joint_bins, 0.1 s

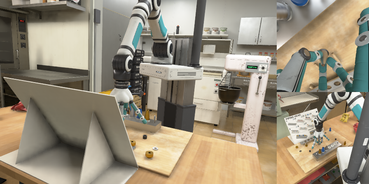R joints -37 45 101 0 34 3, 492 326 67, 0 0 -100, 83 56 0, 15, tips 0 -14 146, 105 -34 136, 9 13 147, -9 13 147, -102 -33 138. Torso joints 821. Base. Camera 830 1071 361, -48 -85 -19, -87 48 6

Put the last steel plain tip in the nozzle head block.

130 115 142 128 127 126 0 128 128 128 128 128 128 128 128 128 128 128 128 129 128 129 128 128 128 128
